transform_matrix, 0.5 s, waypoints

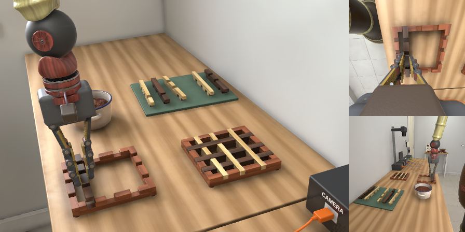R 338 -285 53, 2 -3 -100, 97 -22 2, 14. Base. Camera 146 -952 524, 46 75 -47, 84 -55 -5
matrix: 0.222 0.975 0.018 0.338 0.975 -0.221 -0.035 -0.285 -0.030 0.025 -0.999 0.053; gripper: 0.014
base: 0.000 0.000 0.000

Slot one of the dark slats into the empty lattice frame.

matrix: 0.222 0.975 0.018 0.337 0.974 -0.221 -0.040 -0.282 -0.035 0.027 -0.999 0.045; gripper: 0.004
